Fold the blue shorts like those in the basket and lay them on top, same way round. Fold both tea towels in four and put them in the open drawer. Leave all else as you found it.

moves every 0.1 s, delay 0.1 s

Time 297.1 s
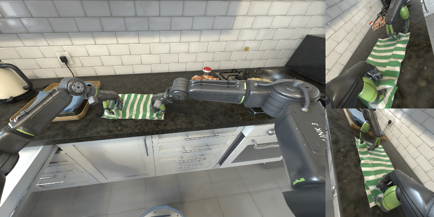C543 R495609358497600503430496571030t515525624i521569625m504571626r487567622l472570610e584551312 L437609363502600503432504426039t515480624i521426625m504425626r487429622l471426610e388579279 E495542

Ri500499501r500504500l501503500 L499499497
R502499498 L499499497t500499500r500497500
R502499498t500501500 L499499497
R502498497 L499499497
R502498497 L499499497
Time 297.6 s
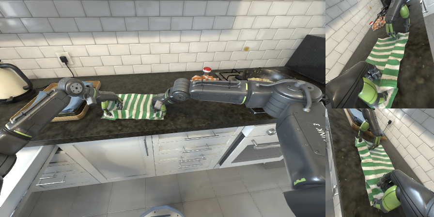C543 R495609357497600503430496571035t515522625i521572626m504572625r488572622l473575609e585551312 L436609362502600503432504426045t515483624i521423625m504423625r487423621l473421609e387579277 E495542

R502499498 L499499496
R502499498 L499499496
hold
hold
R501499499
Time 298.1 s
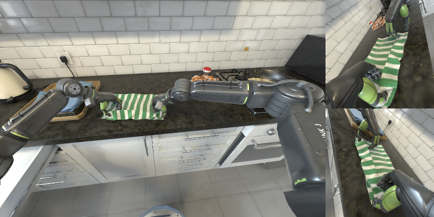C543 R496609356497600503430496571035t515522625i521572626m504572625r488573622l473575609e586551311 L435609360502600503432504426045t515483624i521423625m504423625r487423621l473421609e386579276 E495542

hold
R501498499 L500497499
R503492498 L499491497
R506484496 L498483495
R508478495 L498477494500500500500
R509475495 L497474493
R510473496 L497473493
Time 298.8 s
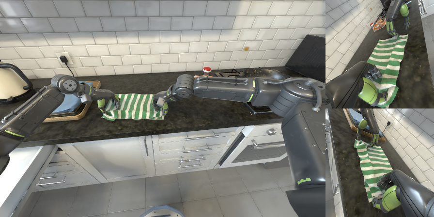C543 R498604355497600503430496571035t515522625i521572626m504572625r488573622l473575609e588548310 L434603359502600503432504426045t515483624i521423625m504423625r487423621l473421609e385576276 E495542

R510472495 L497472493
R510472495e506485494 L496472493
R508475495 L497474493
R508477496 L497478494
R507481496 L498482495
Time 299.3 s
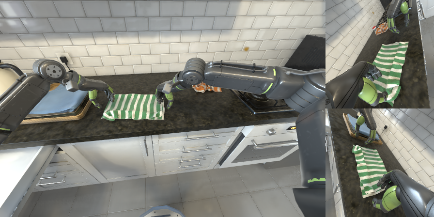C543 R502589354497600503430496571035t515522625i521572626m504572625r488573622l473575609e592541306 L432589356502600503432504426045t515483624i521423625m504423625r487423621l473421609e383571276 E495542

R504489498 L499488497
hold
hold
hold
hold
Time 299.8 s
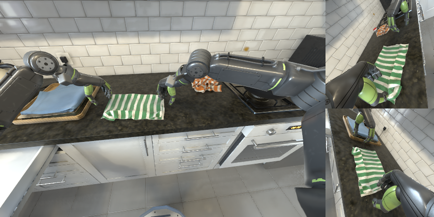C543 R504584353497600503430496571035t515522625i521572626m504572625r488573622l473575609e594540305 L431584355502600503432504426045t515483624i521423625m504423625r487423621l473421609e383569276 E495542

hold
R501499498 E506500
E525501
E553502
E584503
E613504
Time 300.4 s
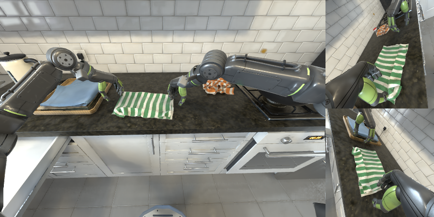C543 R521584351497600503440496580035t515522625i521572626m504572625r488573622l473575609e603539292 L449584363502600503423504436045t515483624i521423625m504423625r487423621l473421609e390569292 E503542

E636505
E651505
E657505
E653505
E641505
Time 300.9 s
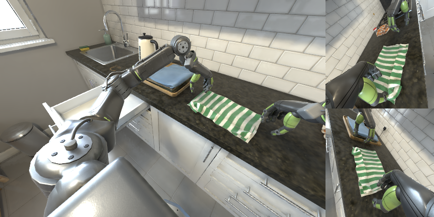C544 R605584295501600504520496598035t515522625i521572626m504572625r488573622l473575609e615539194 L566583356504600500401504515045t515483624i521423625m504423625r487423621l473421609e474568353 E551544

E621504
E594503
E560502
hold
hold
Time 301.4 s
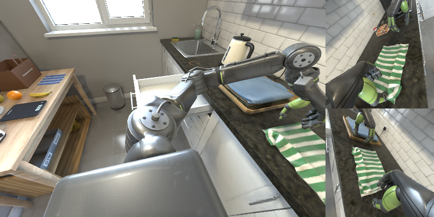C545 R623583240503600503563496578035t515522625i521572626m504572625r488573622l473575609e586539145 L617583312503600498419504559045t515483624i521423625m504423625r487423621l473421609e534568351 E579545

hold
hold
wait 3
E492501
E471501
E441503
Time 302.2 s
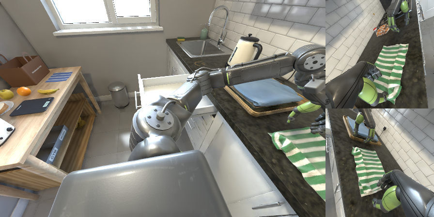C545 R624583237503600503564496577035t515522625i521572626m504572625r488573622l473575609e585539144 L619583310503600498420504560045t515483624i521423625m504423625r487423621l473421609e536568351 E580545

E408504
E381505
E361505
E351506
E351506
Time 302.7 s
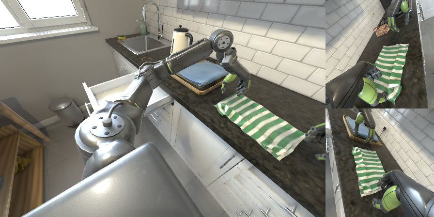C547 R599583304500600504511496599035t515522625i521572626m504572625r488573622l473575609e618538204 L555583362504600500400504507045t515483624i521423625m504423625r487423621l473421609e463567351 E546546

E362506
E383505
E412503
E447502
hold
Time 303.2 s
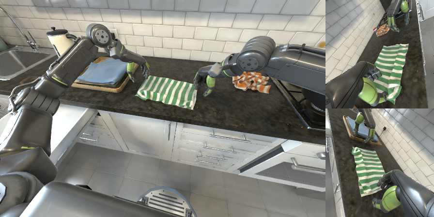C548 R536582348498600504451496587035t515522625i521572626m504572625r488573622l473575609e610538279 L466582369503600502416504447045t515483624i521423625m504423625r487423621l473421609e399567306 E510548

hold
hold
hold
hold
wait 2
B506499502
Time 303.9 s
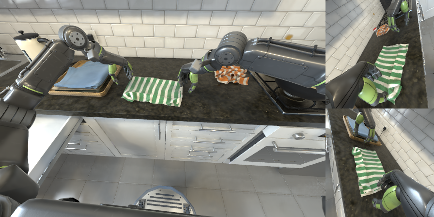C549 R526582351498600503443496582035t515522625i521572626m504572625r488573622l473575609e606537289 L454582366502600503421504439045t515483624i521423625m504423625r487423621l473421609e393567297 E505548

B518498507
R501500502499500500500 B531497512
B540496515
B545496516
B545496516
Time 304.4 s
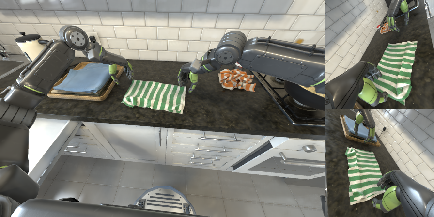C549 R526583352498600503443497582035t515522625i521572626m504572625r488573622l473575609e605538289 L454582366502600502421503439045t515483624i521423625m504423625r487423621l473421609e393567297 E505548

R500498497 B540496515
B531497512
B518498507
hold
hold
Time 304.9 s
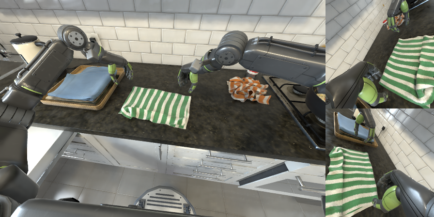C549 R525582350498600502443497582035t515522625i521572626m504572625r488573622l473575609e605537287 L454582364502600502421503439045t515483624i521423625m504423625r487423621l473421609e392567294 E505548

hold
hold
hold
hold
L501499499
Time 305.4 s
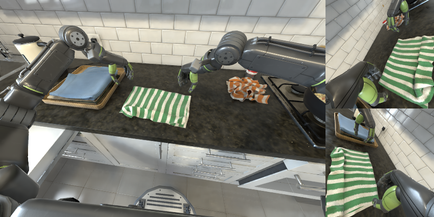C549 R526582351498600503443497582035t515522625i521572626m504572625r488573622l473575609e605537289 L454582366502600502421503439045t515483624i521423625m504423625r487423621l473421609e393567297 E505548

hold
hold
hold
R499499503500497500500t500492500i500508500m500508500r500508500l500508500 L505499495500504500500t500505500i500495500m500495500r500495500l500495500
R498500508500494500500t500490500i500510500m500510500r500510500 L510500491500508500500
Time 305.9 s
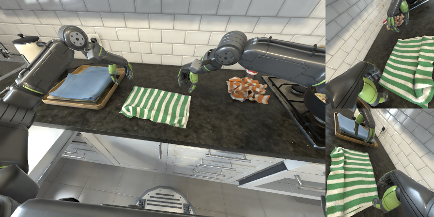C549 R525582352498600503442497581038t515520625i521573626m504574625r488574622l473577610e605538289 L455582365503600503419504441047t515484624i521422625m504422625r487421622l473419609e393567297 E505548

R497500509500492500500l500508500 L512500489500510501500
R496500508500492500500m500503500 L513500487500511501500
R494500509500492499500 L514500486500512500500
R493500510500491499500 L515500485499513500500
R491501510500490500500 L516501485499514501500
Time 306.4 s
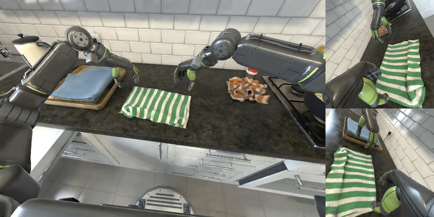C549 R522583358498600502429498571055t515512625i521581626m504582625r488582622l472585610e600540293 L462583358502600501408503460054t515488624i521418625m504418625r487418621l473416609e395568299 E505548

R489502510500489500500 L517502484500514501500
R488502511500488499500 L518503483500515500500
R487503510500488499500 L518503483500516500500
R485504509500489500500 L519504482500515500500
R484506509500489500500 L519507482499514501500
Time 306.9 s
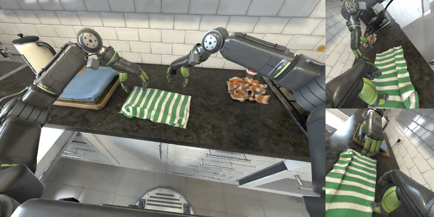C549 R516585363499600501417498555055t515512625i521581626m504582625r488582622l472585610e593544299 L471585350502600501401502485054t515488624i521418625m504418625r487418621l473416609e399570301 E505548

R483509509501489500500 L519510483499513501500
R481513508501489500500 L518512483500512500500
R480514507500490499500 L517513484500511500500
R480515506500491499500e473508509 L516514486500510500500
R480515505500492500500e473507508 L514515486500509500500
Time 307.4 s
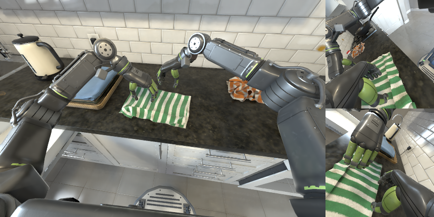C549 R505591368499600500407499537055t515512625i521581626m504582625r488582622l472585610e580550305 L481591342501600500400501509054t515488624i521418625m504418625r487418621l473416609e404574303 E505548

R482515505500493500500 L513515487500508500500e507507502
R482514504501493500500 L513515488500508500500e507505502
R484512503501493500500 L512512490500507500500
R491509500 L508508493500504500500
R498501499
